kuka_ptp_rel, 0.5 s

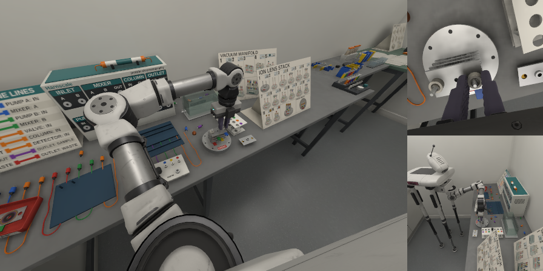R joints -26 107 83 104 72 92 -87, 663 -225 102, 0 0 -100, 14 -99 0, 18. Torso joints 613. Base. Camera 248 -21 506, 67 -18 -71, -26 -96 0

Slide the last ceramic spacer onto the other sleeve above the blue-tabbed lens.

PTP_REL {A1 -0.16, A2 1.63, A3 2.33, A4 0.32, A5 -1.03, A6 -2.66, A7 -18.92}
GRIP(0.4)
